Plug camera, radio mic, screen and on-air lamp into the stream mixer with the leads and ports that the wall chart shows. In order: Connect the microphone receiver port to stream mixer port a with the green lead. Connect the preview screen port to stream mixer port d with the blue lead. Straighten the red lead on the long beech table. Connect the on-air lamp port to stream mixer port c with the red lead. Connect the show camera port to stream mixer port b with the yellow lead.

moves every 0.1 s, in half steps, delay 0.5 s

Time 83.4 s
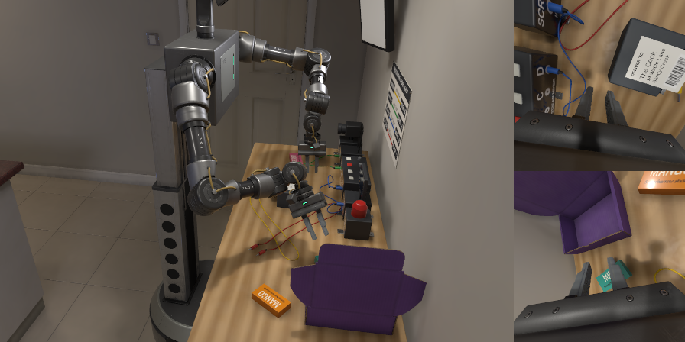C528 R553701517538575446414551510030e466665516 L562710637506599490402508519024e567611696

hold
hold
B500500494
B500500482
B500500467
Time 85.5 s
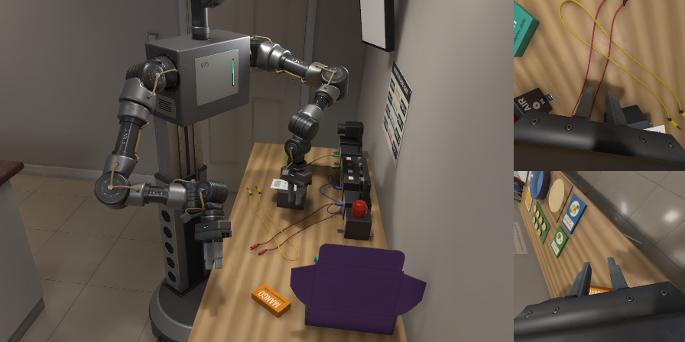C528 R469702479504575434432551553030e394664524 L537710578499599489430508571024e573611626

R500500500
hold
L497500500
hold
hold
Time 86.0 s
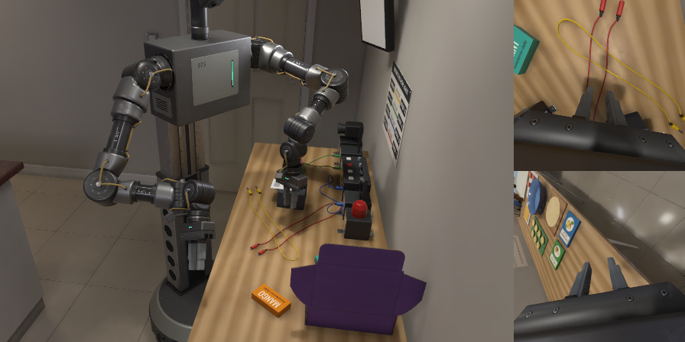C528 R460701478501575434435551557030e387664526 L534710573499599489434508574024e572611619

L502502501
L500518503502500501500
L498540506506500502500
L495566509509502502500
L497580510510502503500
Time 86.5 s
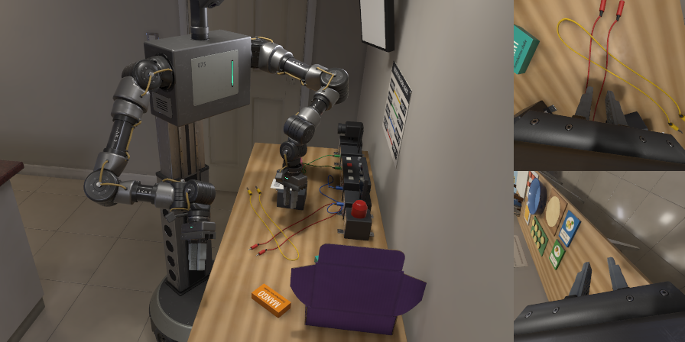C528 R460701478501575434435551557030e388664526 L534710573499599489434508574024e572611619

L498580509509502502500
L499572507506500502500
L499558504
L499546502e486528498
L500532500e488516495
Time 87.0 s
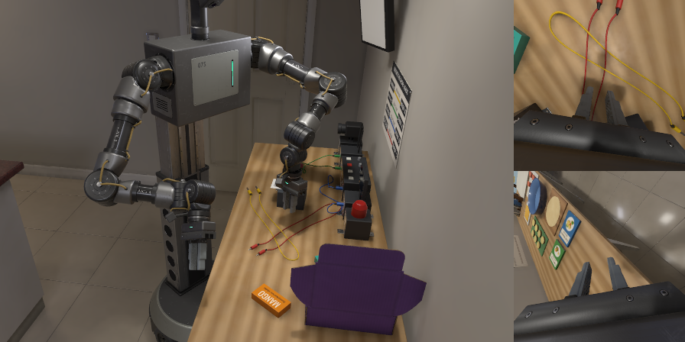C528 R460701478501575434435551557030e388664526 L534715574498600491434505575024e570616619

L500520500
L500508500
hold
hold
L502500501500500500476
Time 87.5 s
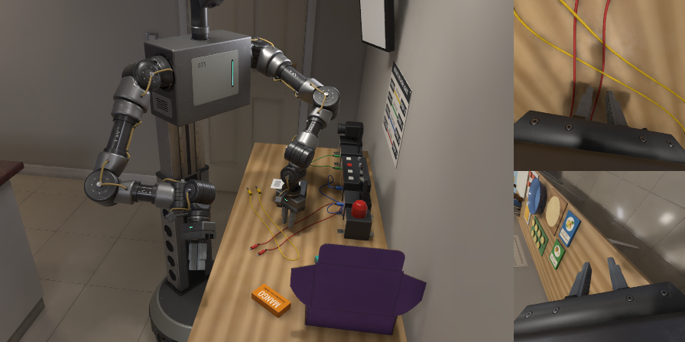C528 R460701478501575434435551557030e388664526 L533734576496600497434500575024e565628618

hold
hold
hold
hold
hold
L502498501
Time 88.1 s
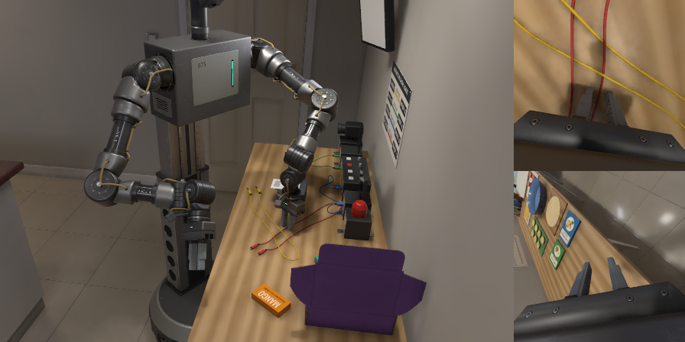C528 R460701478501575434435551557030e388664526 L533736576496600496434500575024e564629618

L509486508498500499500
L520470517496500499500
L527456523494500498500
L529452525494500498500
L529450525494500498500
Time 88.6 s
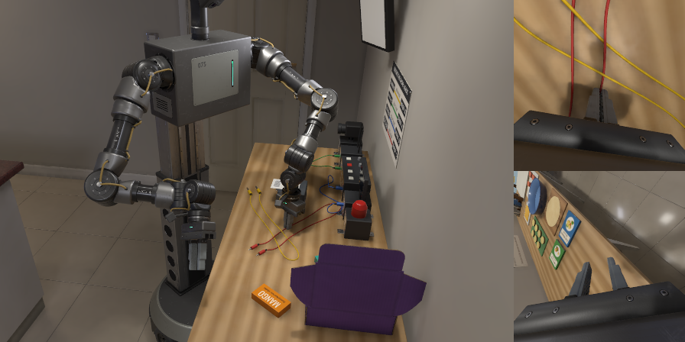C528 R460701478501575434435551557030e388664526 L533736576496600496434500575003e564629618

L529448525494500498500
L530442523493500496500
L532434524491500495500e537448537
L532430524492500494500e534442534
L529426525492502494500e531440534
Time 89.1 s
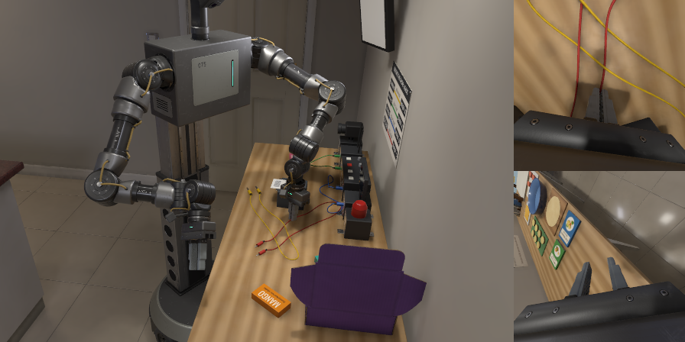C528 R461701478501575434435551557030e388664526 L539728580498600492434504575003e571624623

L526424519493500496500e527444536
L523422517493500496500e523444535
L518420513493500496500e520438530
L515416510492502494500
L514410509492500494500
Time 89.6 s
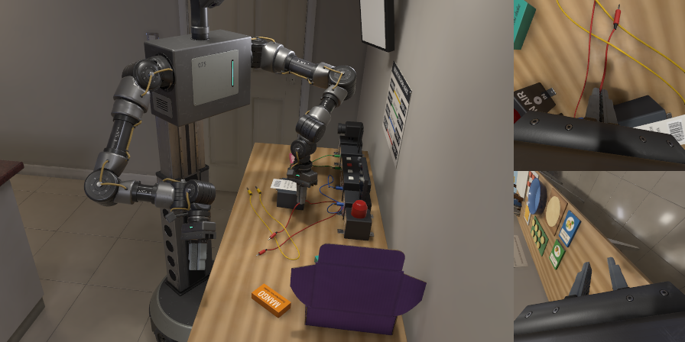C528 R461701478501575434435551557030e388664526 L546712586502599486434512575003e581612632

L510408506492500494500
L508424506494500495500
L506446505495500496500
L504470501
hold
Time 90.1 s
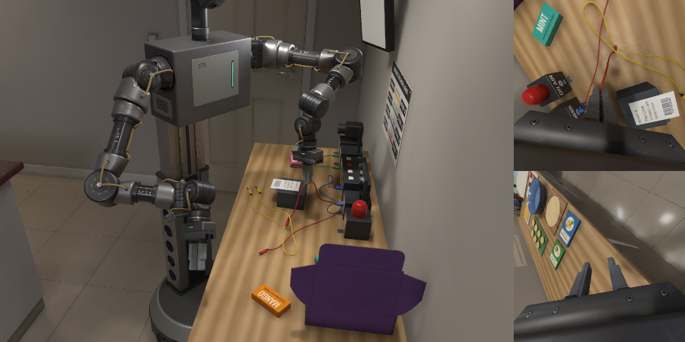C528 R461701478501575434435551557030e388665526 L551692589506597479436520574003e587597640

hold
hold
hold
hold
hold
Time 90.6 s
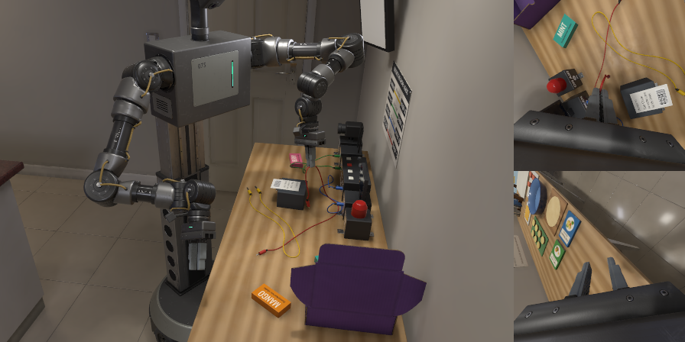C528 R460701478501575434435551557030e388665526 L553678591509596474436525573003e588585644

hold
hold
hold
hold
hold
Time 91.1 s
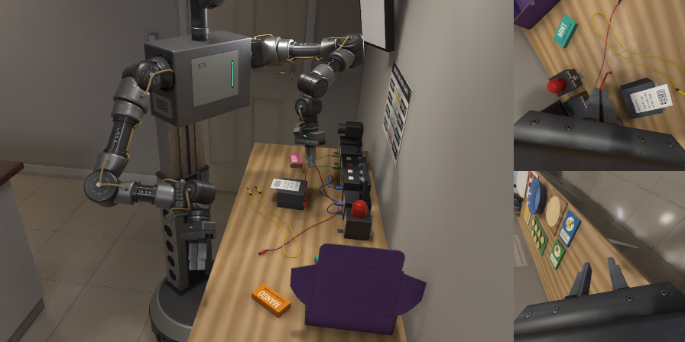C528 R460701478501575434435551557030e388665526 L553678590509596475436525573003e588585644

hold
hold
hold
hold
hold
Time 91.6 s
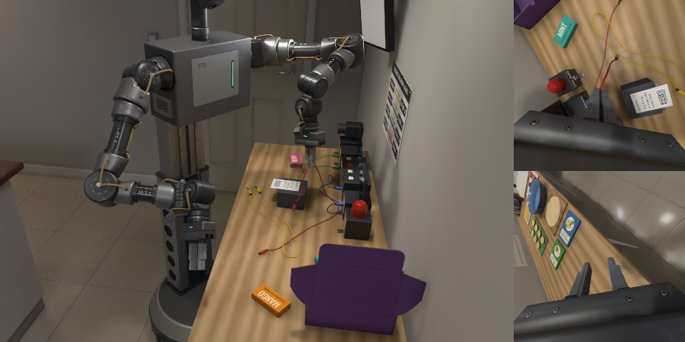C528 R460701478501575434435551557030e388665526 L553678590509596475436525573003e588585644

hold
hold
hold
hold
hold
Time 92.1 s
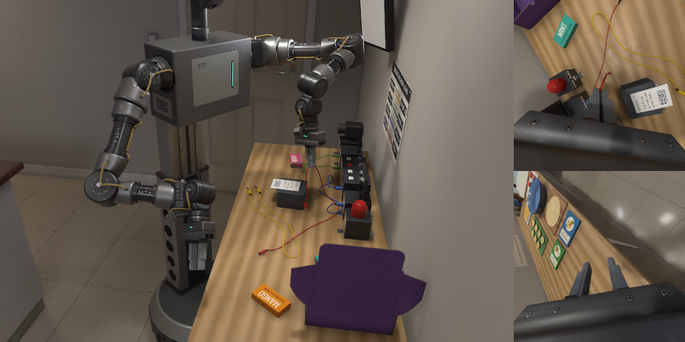C528 R460701478501575434435551557030e388665526 L553678590509596475436525573003e588585644

hold
hold
hold
hold
hold
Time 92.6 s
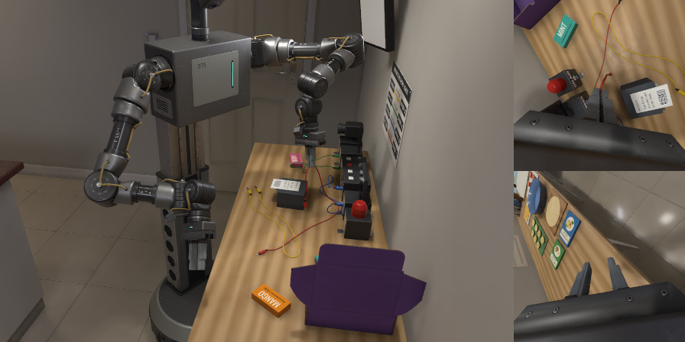C528 R460701478501575434435551557030e388665526 L553678590509596475436525573003e588585644

hold
hold
hold
hold
hold
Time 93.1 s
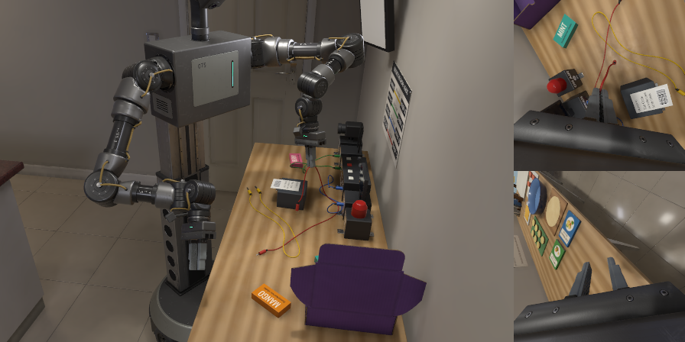C528 R460701478501575434435551557030e388665526 L553678590509596475436525573003e588585644

hold
hold
hold
hold
hold
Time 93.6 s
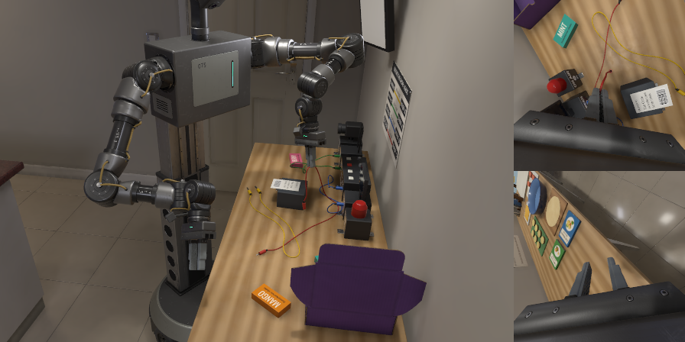C528 R460701478501575434435551557030e388665526 L553678590509596475436525573003e588585644

hold
hold
hold
hold
hold
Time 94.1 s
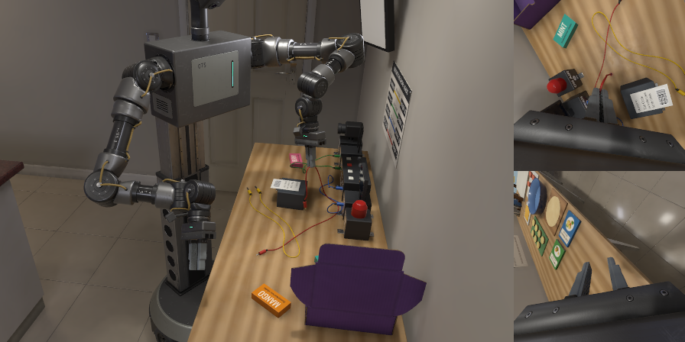C528 R460701478501575434435551557030e388665526 L553678590509596475436525573003e588585644

hold
hold
hold
hold
hold
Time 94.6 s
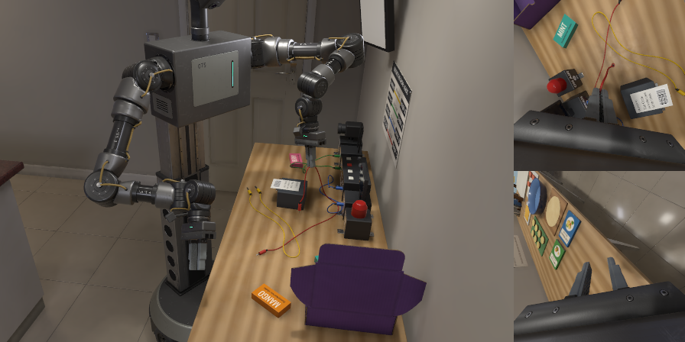C528 R460701478501575434435551557030e388665526 L553678590509596475436525573003e588585644

hold
hold
hold
hold
hold
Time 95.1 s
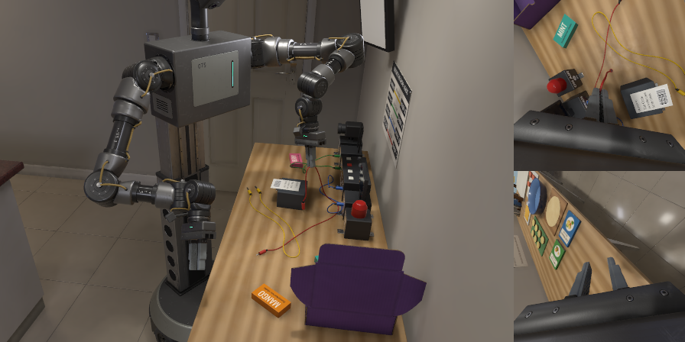C528 R460701478501575434435551557030e388665526 L553678590509596475436525573003e588585644

hold
hold
hold
hold
hold
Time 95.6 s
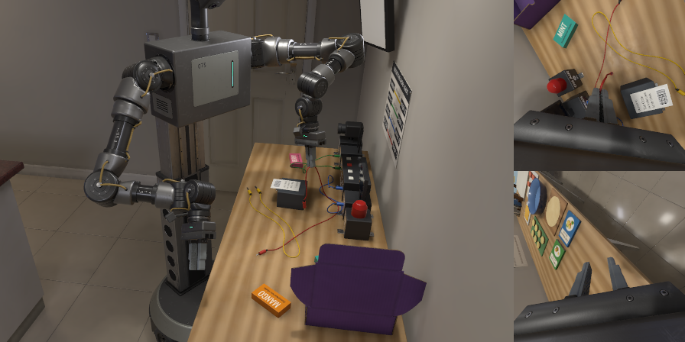C528 R460701478501575434435551557030e388665526 L553678590509596475436525573003e588585644

hold
hold
hold
hold
hold
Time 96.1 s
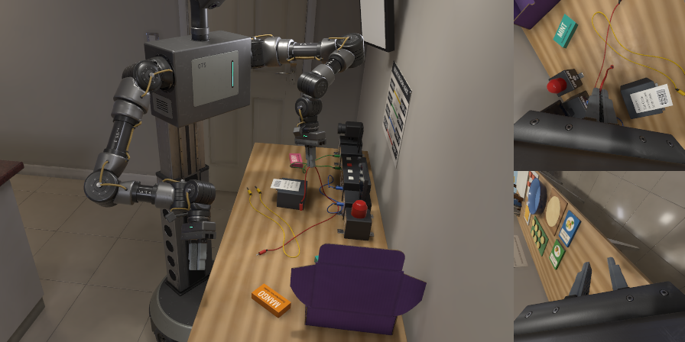C528 R460701478501575434435551557030e388665526 L553678590509596475436525573003e588585644

hold
hold
hold
hold
hold
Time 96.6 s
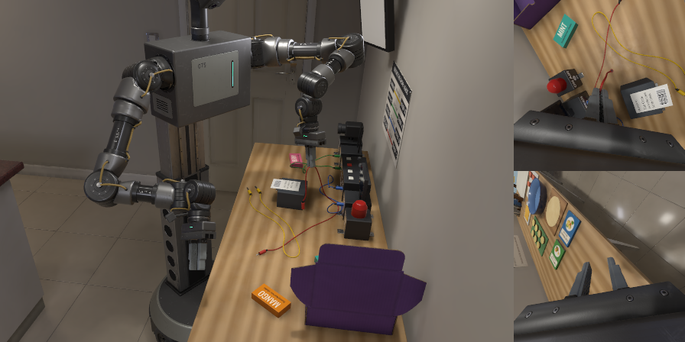C528 R460701478501575434435551557030e388665526 L553678590509596475436525573003e588585644

hold
hold
hold
hold
hold
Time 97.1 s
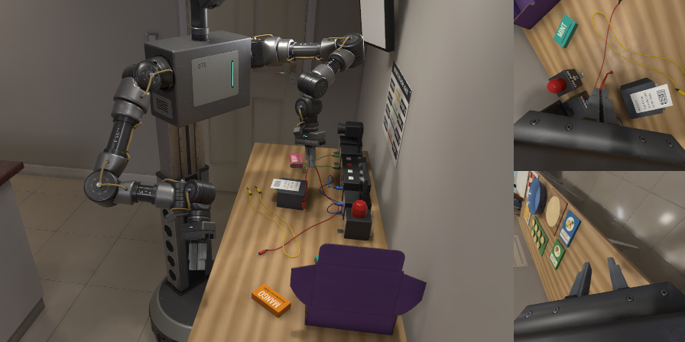C528 R460701478501575434435551557030e388665526 L553678590509596475436525573003e588585644

hold
hold
hold
hold
hold
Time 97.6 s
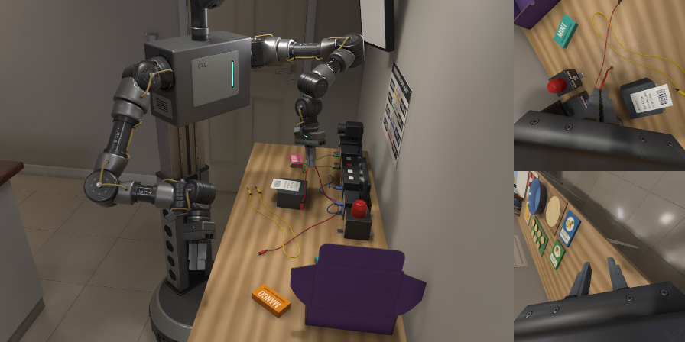C528 R460701478501575434435551557030e388665526 L553678590509596475436525573003e588585644

hold
L479498488499502502500
L458498472499506502500e482494459
L437500457499508504500e469496437
L425500447499508504500
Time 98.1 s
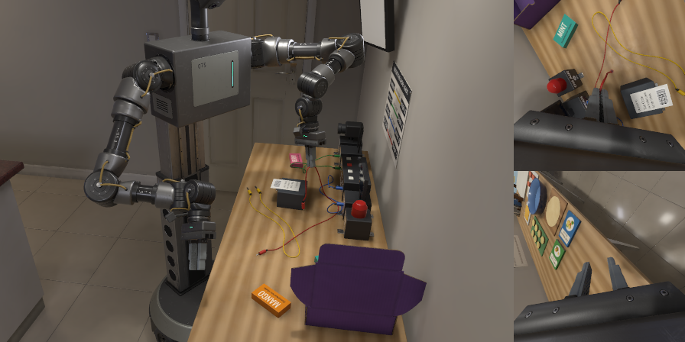C528 R460701478501575434435551557030e388665526 L553678590509596475436525573003e588585644

L419500444499508504500
L416498445497510503500
L417500446497510503500
L417498446499510504500
L417498446499508504500e443502434
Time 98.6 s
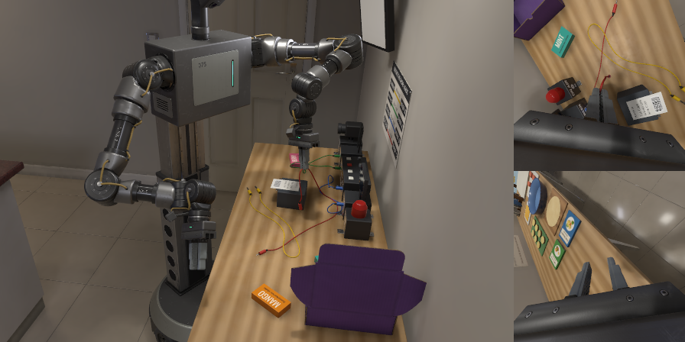C528 R461701478501575434435551557030e388664526 L544678585506596474438525575003e584585637

L417498446499508504500e442502438
L417500446499510504500e441506442
L417504446499510504500e437510444
L425512450497508503500
L435520456497506503500
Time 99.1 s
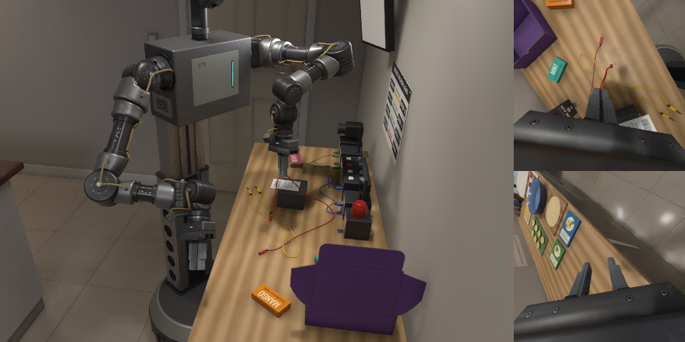C528 R461701478501575434435551557030e388664526 L524678571501596473444523579003e572586619

L449532467
L469540481
L503544503502500501500
L531542519504498501500
L553536534506498500500
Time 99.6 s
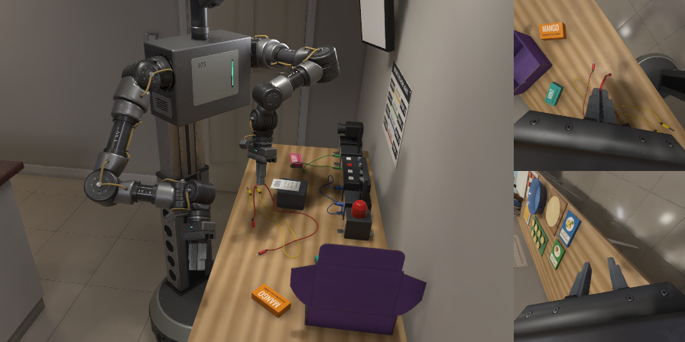C528 R460701478501575434435551557030e388664526 L504680558497596472449522583003e557588605

L559532539507500498500e541510526
L562532542508500496500
L560536538508498496500
L556542536510498498500
L554548535508500499500
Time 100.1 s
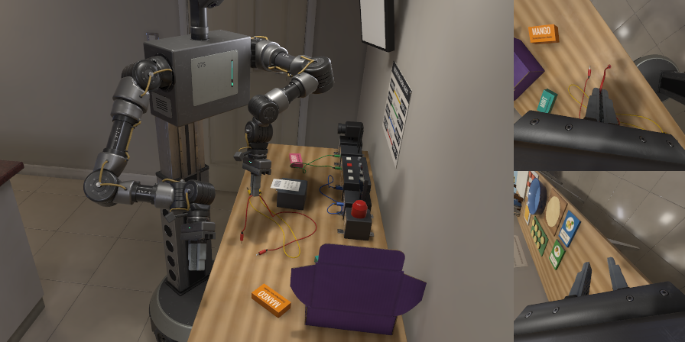C528 R460701478501575434435551557030e388664526 L501688556495596473449521584003e553596602

L551554535508500499500
L550558534508498499500
L547562532510498501500e518536523
L544562529510500501500e516534521
L541564529510500501500e510534516
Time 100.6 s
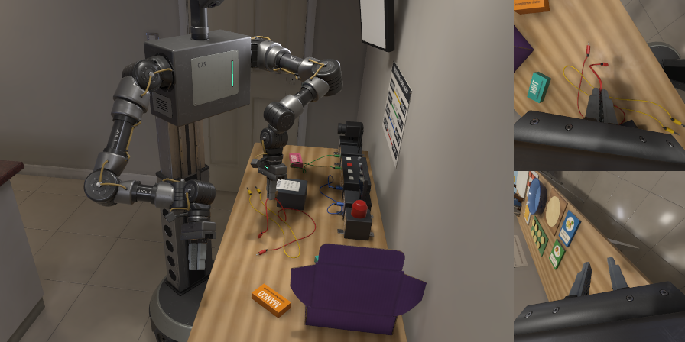C528 R460701478501575434435551557030e388664526 L517698566498598480449516584003e563601609

L535566527509500502500
L529560519507500501500
L521554515507500501500
L517548511506500500500
L514548512506500502500
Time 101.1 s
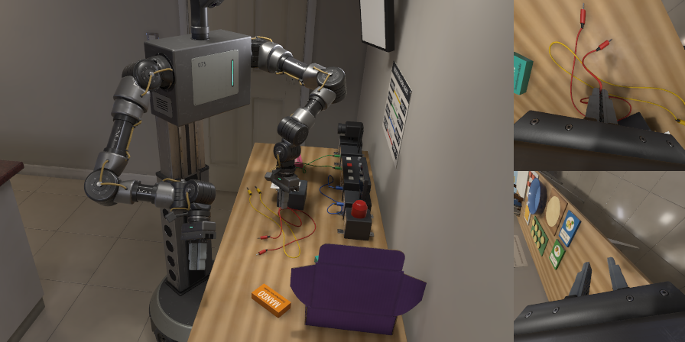C528 R460701478501575434435551557030e388664526 L528713574497599488449509585003e568609615

L512544510506500502500
L512540510504500501521
L508524506
hold
hold
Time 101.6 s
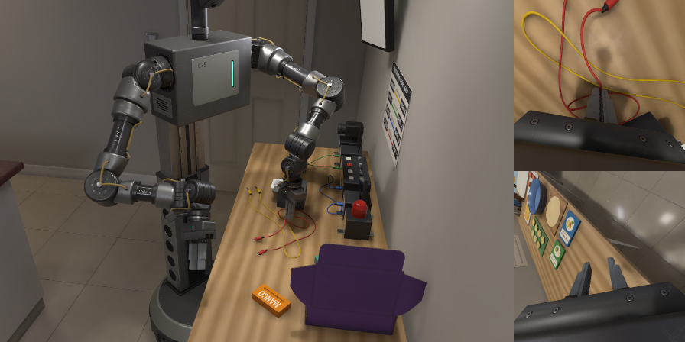C528 R460701478501575434435551557030e388664526 L535727578497600494449503586003e569619618

L500496500
L500478500
L501454498500498500500
L509428486497490500500e515446497
L517414470496480499500
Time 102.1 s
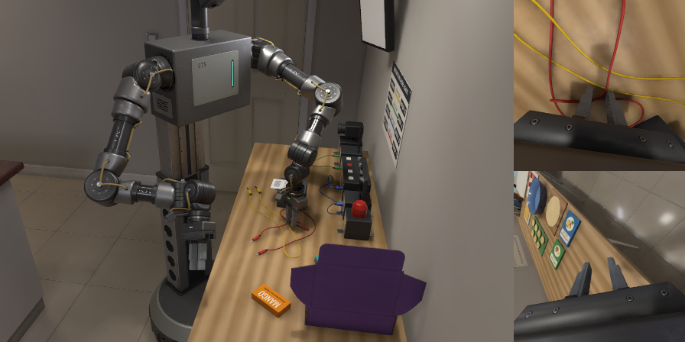C528 R461701478501575434435551557030e388664526 L537734579496600497449500586024e568624619

L532424446493466499500
L542446431490456499500
L541466435490458499500
L529478454493470499500
L513488475496484499500
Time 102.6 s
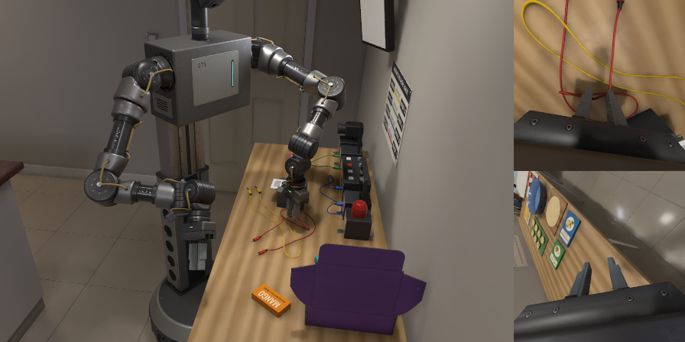C528 R461701478501575434435551557030e388664526 L538724578496600495445502583024e570618619

L505494491
hold
hold
hold
L502518494504508501496
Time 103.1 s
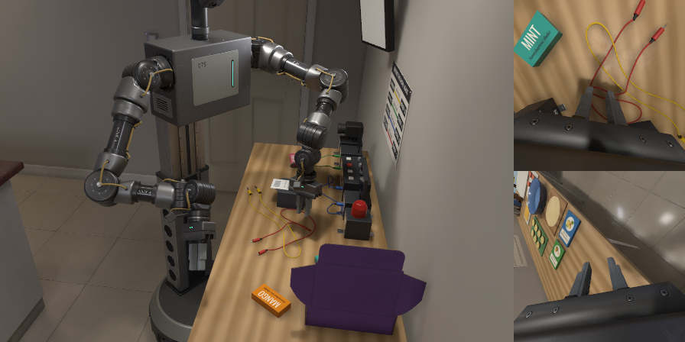C528 R461702478501575434435551557030e388664526 L546713564499599488423507563024e571611619

L503538490507518501500
L506560484512526502500
L507572482512528502500
L506570487509522502500e450542466
L504562493504512501500
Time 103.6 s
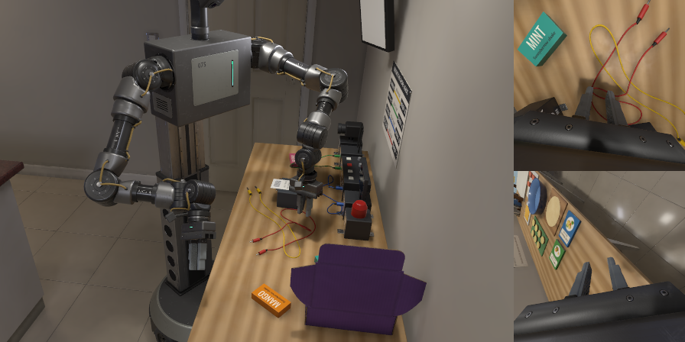C528 R460701478501575434435551557030e388664526 L546713564499599488422507563024e571611618

L504554498501506498500
L502546501
L500532500
L500520500
hold
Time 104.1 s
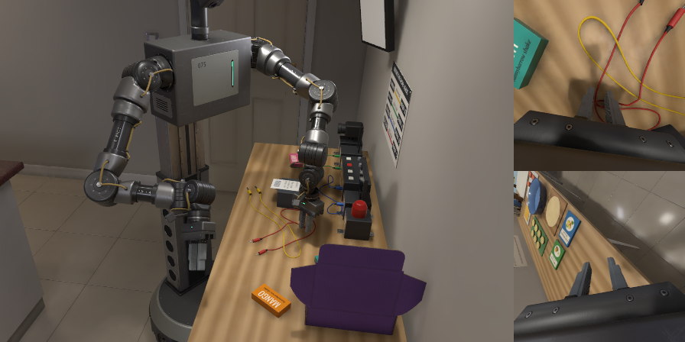C528 R460701478501575434435551557030e388664526 L547728560496600497436500577020e561620611

L500504500
hold
hold
hold
L499500502500500500480
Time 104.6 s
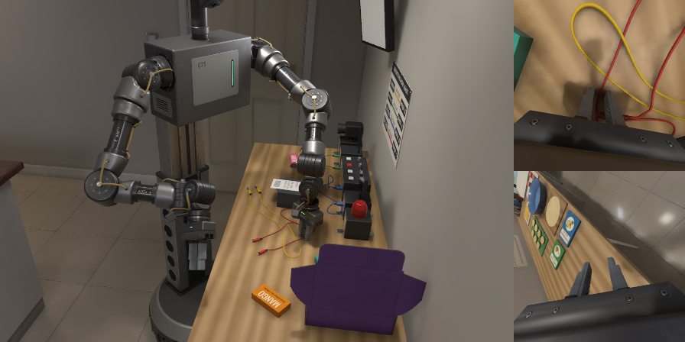C528 R460701478501575434435551557030e388664526 L548736560497600497437500578020e556627609

hold
hold
hold
hold
hold
L506490500
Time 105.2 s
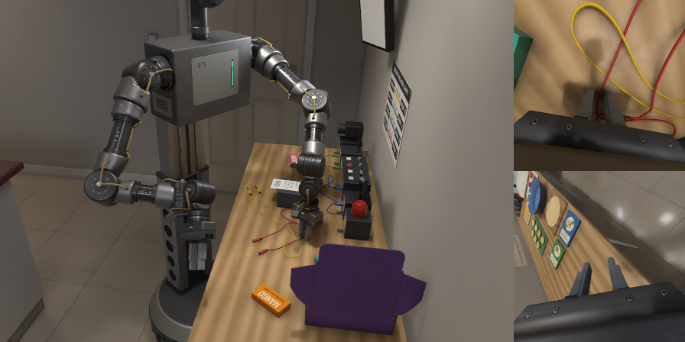C528 R460701478501575434435551557030e388664526 L547736560497600497437500578020e556627609

L516474500496500499500
L524456502494500498500
L530446505493500496500
L530442505494500498500
L530440505493500496500
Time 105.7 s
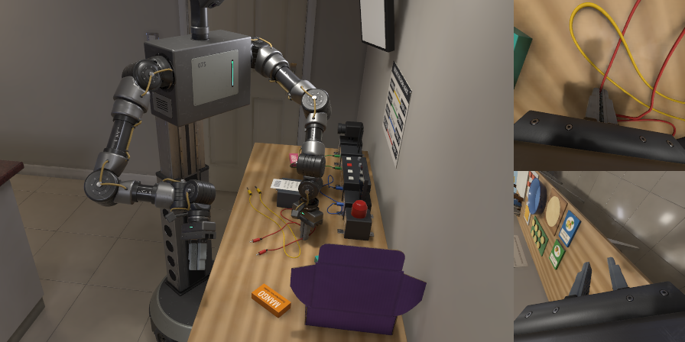C528 R460701478501575434435551557030e388664526 L547736560497600497437500578003e556627610

L530436502493500496500e537446524
L533434504493500496500e538446527
L533430504493500496500e535444527
L530430505491500495500e534444531
L527426502491500495500
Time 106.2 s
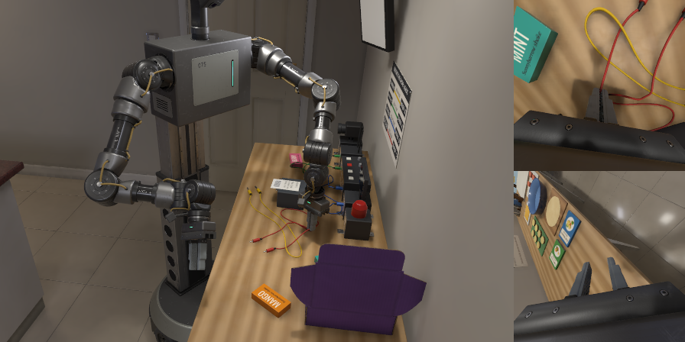C528 R461701478501575434435551557030e388664526 L554725561499600492437506577003e564619614

L521426502493500496500
L520424501493500496500
L516420500491500495500
L516418500492500494500
L513416500494500495500e510438522
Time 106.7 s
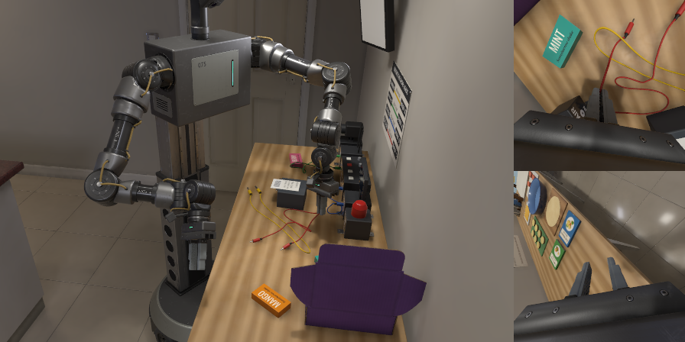C528 R460701478501575434435551557030e388664526 L561708561503599484437514577003e573606620

L510426501495500496500e506442518
L508436499494500498500
L504460501
L503480500
hold
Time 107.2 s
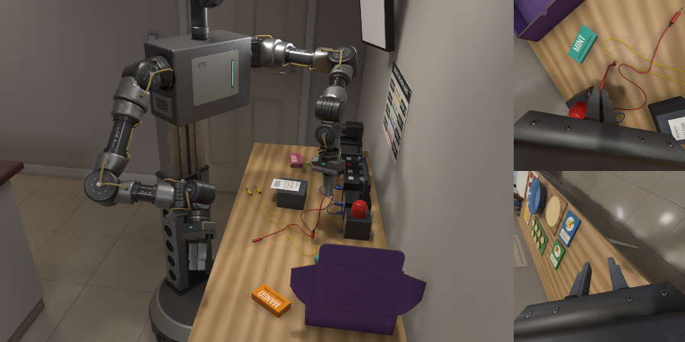C528 R461701478501575434435551557030e388664526 L566689561507597478438522575003e579593627

hold
hold
hold
hold
hold
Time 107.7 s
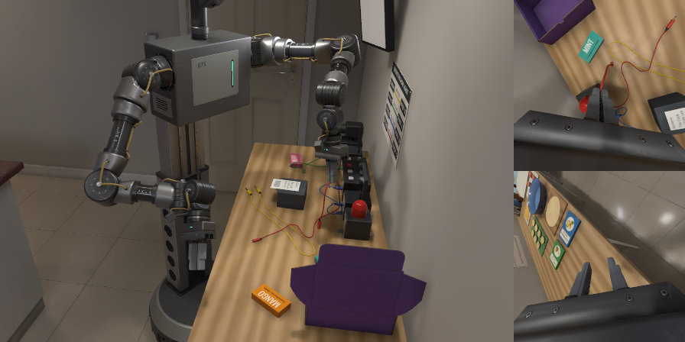C528 R460701478501575434435551557030e388664526 L567677562508596474439525575003e580583631

hold
hold
hold
hold
hold
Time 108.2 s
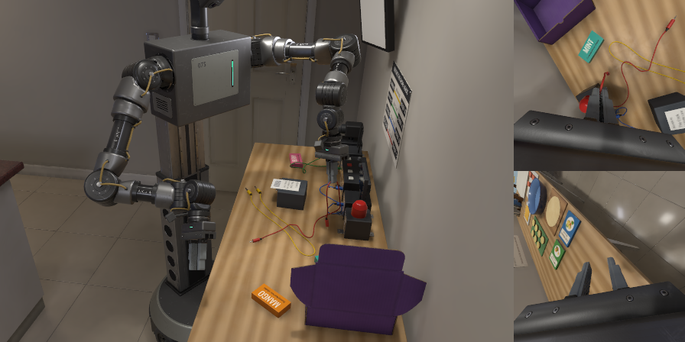C528 R460701478501575434435551557030e388664526 L567678561508596475439525575003e580583631

hold
hold
hold
hold
hold
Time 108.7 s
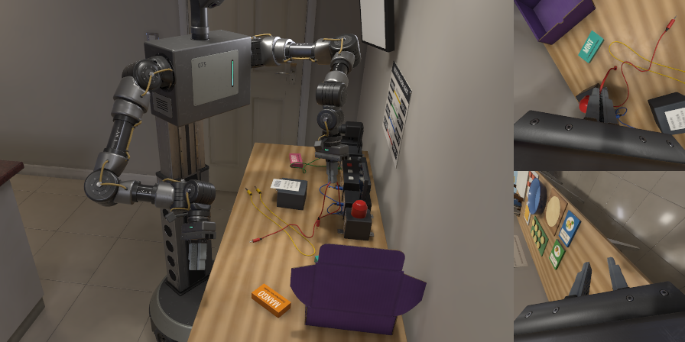C528 R460701478501575434435551557030e388664526 L567678561508596475439525575003e580583631

hold
hold
hold
L479500488
L456500471499502502500
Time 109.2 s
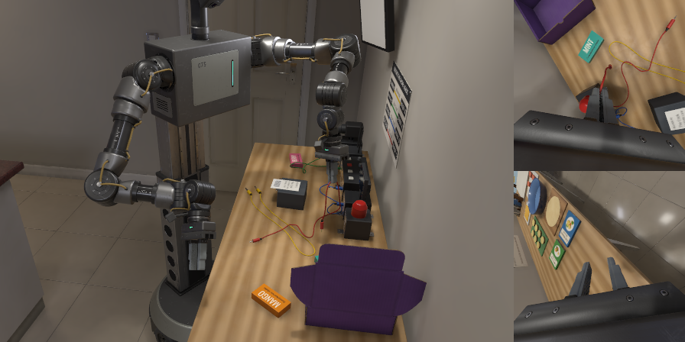C528 R460701478501575434435551557030e388664526 L567678561508596475439525575003e580583631

L431500455
L419500447497502503500
L412502444499500504500e451506437
L412502444498500506500e448504440
L414502443498502506500
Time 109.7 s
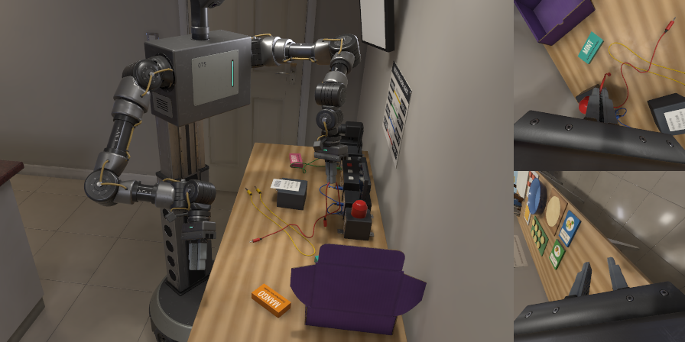C528 R461701478501575434435551557030e388664526 L565678560508596474439525575003e580583630

L416502445
L414502443498502506500
L413502445
L413506445496500505500
L417512446497502503500e428514449
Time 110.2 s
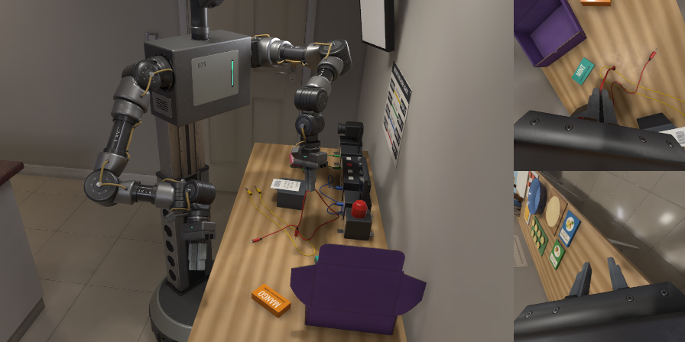C528 R460702478501575434435551557030e388664526 L545678547505596473439524575003e569585616

L432522453497502503500
L449532465
L475542484500500503500
L497548500502500501500
L527542520504498501500
